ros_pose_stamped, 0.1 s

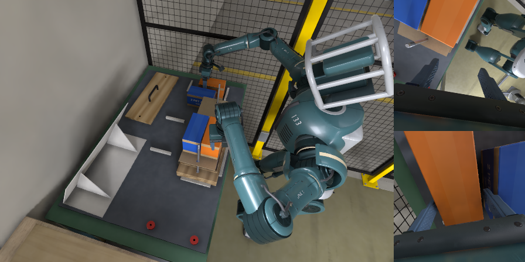R 546 -378 94, 0 0 -100, -3 100 0, 90. L 341 176 297, -5 -12 -99, -96 -26 8, 78. Base. Camera 322 648 985, 16 -59 -79, -96 -28 1
right_pose: {position: {x: 0.5456, y: -0.3780, z: 0.0942}, orientation: {x: -0.017, y: 1.000, z: 0.001, w: 0.001}}
right_gripper: {position: 0.0896}
left_pose: {position: {x: 0.3407, y: 0.1765, z: 0.2966}, orientation: {x: 0.795, y: -0.603, z: 0.016, w: 0.065}}
left_gripper: {position: 0.0778}
base: {forward: 0.0000, left: 0.0000, turn_left: 0.000}

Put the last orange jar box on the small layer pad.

right_pose: {position: {x: 0.5457, y: -0.3780, z: 0.0952}, orientation: {x: -0.017, y: 1.000, z: 0.002, w: 0.002}}
right_gripper: {position: 0.0726}
left_pose: {position: {x: 0.3406, y: 0.1764, z: 0.2965}, orientation: {x: 0.795, y: -0.603, z: 0.016, w: 0.065}}
